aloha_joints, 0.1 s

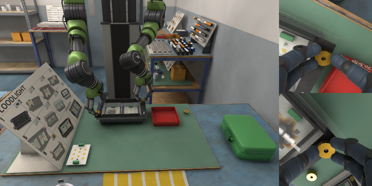R joints -11 19 48 28 -95 43, 478 -93 845, 1 0 -100, 80 -60 1, 15, tips 0 -17 145, 12 15 146, -12 14 146. L joints -26 0 74 -27 -103 -43, 377 133 846, 0 0 -100, -34 94 0, 14, tips 0 15 144, 12 -15 146, -12 -17 146. Torso joints 837. Base. Camera 1183 70 1347, -87 4 -50, 5 100 1
[-0.449, -0.003, 1.284, -0.478, -1.792, -0.753, 0.11, 0.000, 0.015, 0.144, 0.012, -0.015, 0.146, -0.012, -0.017, 0.146, -0.187, 0.330, 0.846, 0.495, -1.664, 0.743, 0.12, 0.000, -0.017, 0.145, 0.012, 0.015, 0.146, -0.012, 0.014, 0.146, 0.837, 0.000, 0.000, 0.000]

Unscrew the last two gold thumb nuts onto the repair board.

[-0.343, 0.065, 1.206, -0.177, -1.950, -0.271, 0.00, 0.000, 0.004, 0.140, 0.012, -0.006, 0.143, -0.012, -0.004, 0.141, -0.262, 0.436, 0.679, 0.185, -1.786, 0.256, 0.00, 0.000, -0.001, 0.138, 0.012, 0.007, 0.142, -0.012, 0.004, 0.142, 0.837, 0.000, 0.000, 0.000]
